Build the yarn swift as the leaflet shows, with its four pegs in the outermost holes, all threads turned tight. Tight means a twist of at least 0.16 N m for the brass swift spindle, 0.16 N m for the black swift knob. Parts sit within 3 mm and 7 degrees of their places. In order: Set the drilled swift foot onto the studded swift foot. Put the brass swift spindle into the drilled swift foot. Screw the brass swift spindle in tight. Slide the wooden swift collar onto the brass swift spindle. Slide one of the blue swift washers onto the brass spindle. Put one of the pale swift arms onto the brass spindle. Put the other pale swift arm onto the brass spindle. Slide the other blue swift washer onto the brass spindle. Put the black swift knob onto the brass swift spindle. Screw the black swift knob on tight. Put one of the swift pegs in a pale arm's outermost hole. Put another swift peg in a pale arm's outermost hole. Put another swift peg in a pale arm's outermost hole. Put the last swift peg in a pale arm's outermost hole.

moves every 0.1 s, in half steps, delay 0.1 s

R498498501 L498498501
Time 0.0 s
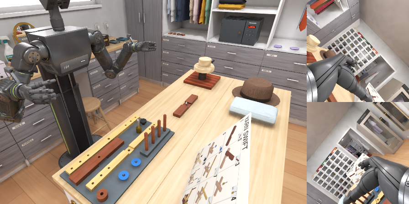C533 R408578393593492536536500407081t513490603i518589604m503590605r489590602l476588586e319636435 L491577518517484403402510481081t513510603i518411604m503411605r489410602l476412586e417643582

R498494501 L498494501
R498480501e500482500 L498482501e500482500
R497462502e500464500 L497464502e498464501
R498444504e500450497 L497444502e503450500
R498438504e501444494 L497436502e509446498
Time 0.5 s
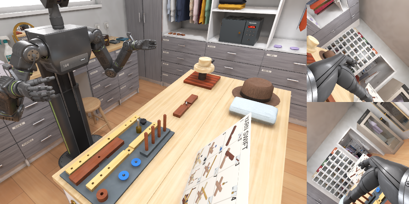C533 R408574392593492536536500407081t513490603i518589604m503590605r489590602l476588586e319634434 L491573518517484403402510481081t513510603i518411604m503411605r489410602l476412586e418641582

R498438501e501444494 L500438503e508446497
R498442501e500446497 L500442503e503446498
R498446501e500448500 L500446503e500448500
R497450502e500450503 L497450502e497448500
R497460502e499454511 L497460502e488450504
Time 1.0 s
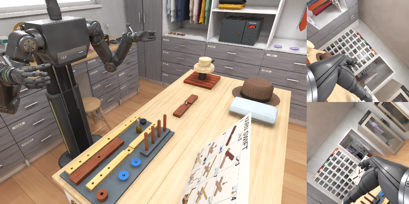C533 R408562392593492536536500407081t513490603i518589604m503590605r489590602l476588586e320622433 L491560518517484403402510481081t513510603i518411604m503411605r489410602l476412586e419629581

Re499470511 Le487466503
hold
hold
hold
hold
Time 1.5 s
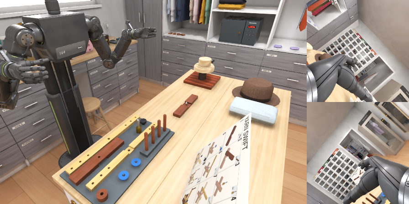C533 R408558393593492536536500407081t513490603i518589604m503590605r489590602l476588586e319616435 L491556518517484403402510481081t513510603i518411604m503411605r489410602l476412586e417622582

L497496492502502499500
L492496470507508492500
L485494441515516486500
L476494410523522477500
L465500383532528470500
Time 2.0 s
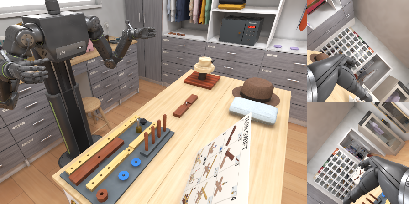C533 R408558393593492536536500407081t513490603i518589604m503590605r489590602l476588586e319616435 L489556512511488401402516488081t513510603i518411604m503411605r489410602l476412586e420622582

L451512361542534460500e590462506
L438530354552538453500e601448513
L430556357560540446500e605436518
L428582374565538440500e603426519
L435610396568536438500e597416524
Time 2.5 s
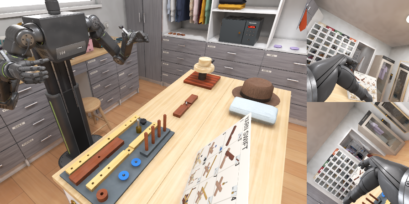C533 R408558392593492536536500407081t513490603i518589604m503590605r489590602l476588586e319616435 L478561484489518402411541518081t513510603i518411604m503410605r489410602l476412586e438614582

R500498503 L449632428572534437500e586410527
L469646460572530439500e576408530
L488650494569526442500e563410532
L506642521564520448500e548416533
L516626538554516456500e534426532
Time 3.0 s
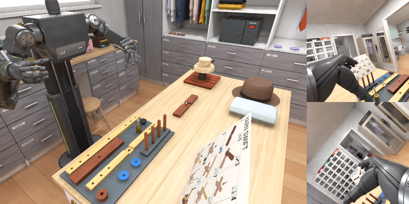C533 R408558392593492536536500407081t513490603i518589604m503590605r489590602l476588586e319616435 L469593470490572432447554565081t513510603i518411604m503410605r489410602l476412586e456597587

L523604546546512465500e525438526
L520578543536508475500e517454522
L514548532523506484500e510470513
L508524517e505484506
L500508507505502496500
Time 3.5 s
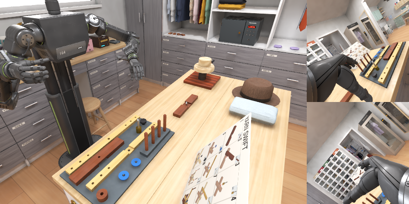C533 R408558393593492536536500407081t513490603i518589604m503590605r489590602l476588586e319616435 L473613478503589455463543582081t513510603i518411604m503410605r489410602l476412586e461585592

hold
hold
L498498501
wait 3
L497498502
hold
hold
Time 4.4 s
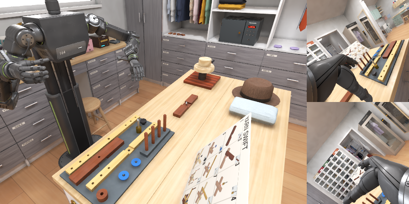C533 R408558393593492536536500407081t513490603i518589604m503590605r489590602l476588586e319616435 L473613479504590456464542583081t513510603i518411604m503410605r489410602l476412586e461584593

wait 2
R501496504502498499500
R511488514506492495500e502494486
R528478529518480491500e502486473
R544466547530468487500e504476456
R560458565545456486500e509466443
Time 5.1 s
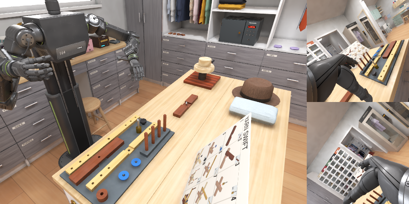C533 R411555396590486542543504410081t513490603i518589604m503590605r489590602l476588586e319615433 L473613479504590456464542583081t513510603i518411604m503410605r489410602l476412586e461584593

R569456580560446489500e509454430
R574458592576438497500e509440420
R573470598590434509500e506424412
R572486596607434524500e503408409
R566512583620440541500e497394411
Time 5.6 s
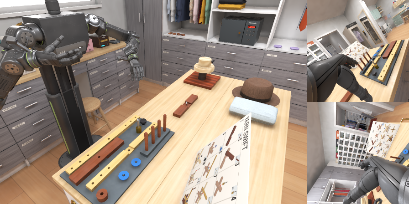C533 R426546414567456560574541447081t513490603i518589604m503590605r489590602l476588586e321605418 L473614479504590456464542583081t513510603i518411604m503410605r489410602l476412586e461584593

R559540560632450560500e492378418
R548570529643468577500e482364428
R531600488651492591500e470352442
R506626445657518599500e459348461
R472644398662546600500e451342479
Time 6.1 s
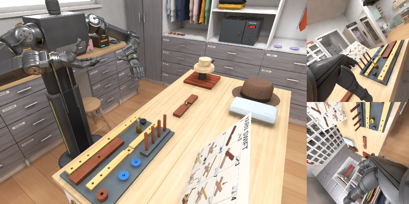C533 R437556422577442528551581528081t513490603i518589604m503590605r489590602l476588586e319579401 L473613479504590456464542583081t513510603i518411604m503410605r489410602l476412586e461584593

R429650358664574591500
R379644326659602579500
R329630311653626561500
R284610308643644539500e415380563
R245588323629658517500
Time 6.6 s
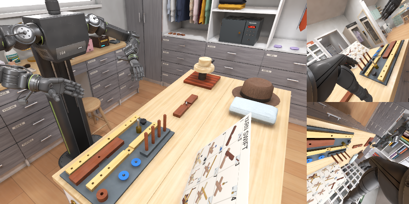C533 R417592385574527439556524579081t513490603i518589604m503590605r489590602l476588586e306547402 L473613479504590456464542583081t513510603i518411604m503410605r489410602l476412586e461584593

R223568350613662496500
R214550384597662481500
R222538421579654472500e438438590
R243530455561642468500e449448585
R275522484544626466500e460462576
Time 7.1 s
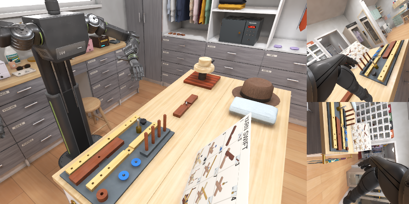C533 R356607357499581441596485478081t513490603i518589604m503590605r489590602l476588586e288530421 L473613479504590456464542583081t513510603i518411604m503410605r489410602l476412586e461584593

R314518502532606470500
R357514511522582476500
R404510513512556483500
R449504509505530491500
hold
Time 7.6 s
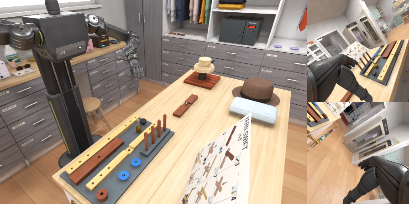C533 R321611358486593465556479420081t513490603i518589604m503590605r489590602l476588586e280525435 L473613479504590456464542583081t513510603i518411604m503410605r489410602l476412586e461584593

R497500502
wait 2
R501498502500500500500
hold
Ri501500500r500493501l500499501
R500498503m501500500r500468497l501483506
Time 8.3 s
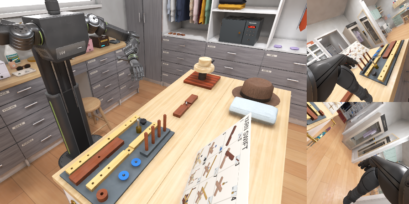C533 R320611358485593466554479419081t513490603i518589604m503590605r489590602l476588586e280525436 L473613479504590456464542583081t513510603i518411604m503410605r489410602l476412586e461584593

Ri502500500m502500500r501447476l505456499
Rr502453458l506447476
Rr502475461l504463460
Rr500495476
Rr500499493
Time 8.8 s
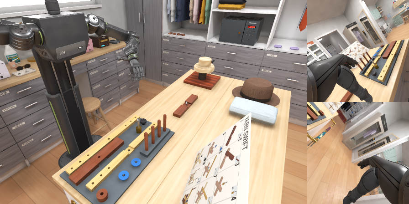C533 R320611358485593466554479419081t513490603i520589604m505590605r491534566l482533568e280525436 L473613479504590456464542583081t513510603i518411604m503410605r489410602l476412586e461584593

Rr500500495l500501495
Lt504498501i500498499
Lt528480501i501489495m500493499r500498499
Lt548454491i503481490m500482495r499490496l498497498
Lt546432474i504472480m500472490r497480490l495494496
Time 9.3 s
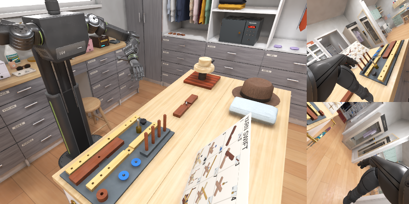C533 R320611358485593466554479419081t513489603i520589604m505590605r491534556l482533551e280525436 L473613479504590456464542583081t520507605i518410604m503409605r489410602l476412586e461584593

Lt516424461m500473487r497477486l492489491
Lt489441466m500481488r497479485l492487488
Lm500490491r498487489l495492491
Lt488489495i501500499m500496496l497494493
Lt494501503i502501501m500520512r500506505l499500499
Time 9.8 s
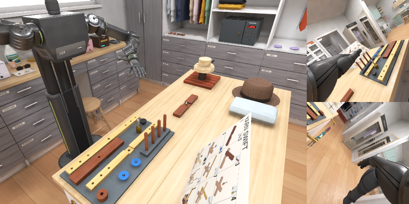C533 R320611358485593466554479419081t513489603i520589604m505590605r491534556l482533551e280525436 L473613479504590456464542583025t554418565i521384587m503375590r486381585l468400576e461584593

Lt493509510i502510508m501567512r502546519l502519511
Lt487514513i502518512m501589480r505582499l509555508
Lt482516511i502518511m501569455r506579464l513568481
Lt485511506i501511505r506546450l510549460
Lt490505502i500504501l506518464
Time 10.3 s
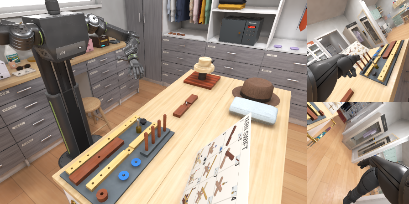C533 R320611358485593466554479419081t513489603i520589604m505590605r491534556l482533551e280525436 L473613479504590456464542583000t537427577i524404601m504462579r489458587l475451584e461584593

Lt497503500i500500499l503501484
Lt499502501m500500495r500499495l502499495
Ll501499497 B502502502
Lt500501500 B509506508
Lr500500499 B519513517
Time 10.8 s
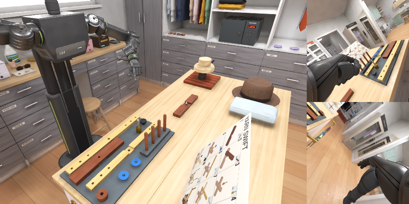C533 R320611358485593466554479419081t513489603i520589604m505590605r491534556l482533551e280525436 L473613479504590456464542583000t528434580i524411604m504467555r492468550l482469547e461584593

Ll500500499 B529520526
B538526533
B545531540
B549535544
B552538547
